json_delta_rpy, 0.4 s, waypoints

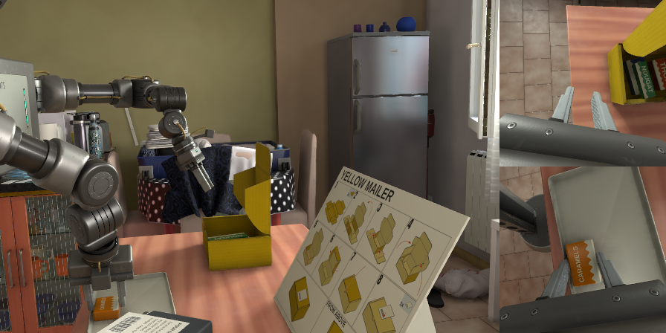R 390 -339 30, -6 43 -90, 99 14 0, 46. L 592 205 143, 46 -9 -88, -19 -98 0, 30. Base. Camera 600 -1280 420, 8 99 -15, 100 -9 -4

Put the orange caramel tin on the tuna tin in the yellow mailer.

{"right": {"position": {"x": 1.1, "y": 0.4, "z": 34.3}, "rotation": {"roll": 0.1, "pitch": 0.2, "yaw": 1.8}, "grip": 0.38}, "left": {"position": {"x": 0.1, "y": -0.1, "z": -0.1}}}
